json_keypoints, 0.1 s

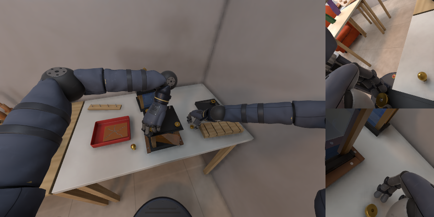R 548 -186 38, 0 1 -100, 89 45 0, 37, tips 15 21 124, 24 73 125, 6 73 125, -9 40 66, -21 39 60. L 417 49 178, 0 0 -100, 86 -51 0, 22, tips 18 -28 124, 25 -66 125, 5 -64 124, -9 -40 59, -21 -40 53. Base. Head 0 45. Camera 132 0 590, 71 0 -70, 0 -100 0
{"right": {"points": [547.7, -186.5, 158.2, 522.5, -198.7, 38.1, 573.5, -172.9, 38.4], "thumb": [14.7, 20.6, 123.9], "index": [24.0, 72.8, 125.4], "middle": [6.0, 72.6, 125.0], "ring": [-9.5, 40.0, 65.7], "little": [-21.2, 38.8, 59.6]}, "left": {"points": [416.2, 49.0, 298.0, 434.4, 38.3, 178.0, 398.8, 59.7, 177.9], "thumb": [18.5, -28.5, 124.2], "index": [24.5, -65.7, 125.0], "middle": [5.3, -64.4, 124.1], "ring": [-9.4, -40.3, 59.0], "little": [-21.3, -39.8, 53.4]}, "base": [0.0, 0.0, 0.000], "head": [0.001, 0.782]}

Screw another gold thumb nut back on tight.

{"right": {"points": [547.7, -186.9, 158.3, 522.6, -199.0, 38.1, 573.5, -173.3, 38.4], "thumb": [14.8, 20.4, 123.9], "middle": [6.8, 72.9, 124.9], "ring": [-9.5, 40.0, 65.8], "little": [-20.5, 38.9, 59.1]}, "left": {"points": [415.8, 48.2, 297.8, 437.8, 35.4, 177.9, 394.7, 61.3, 177.8], "thumb": [16.5, -22.5, 123.2], "index": [24.5, -70.7, 125.0], "middle": [5.3, -70.3, 124.1], "ring": [-9.4, -40.3, 61.0], "little": [-21.3, -39.8, 55.4]}, "head": [0.002, 0.783]}
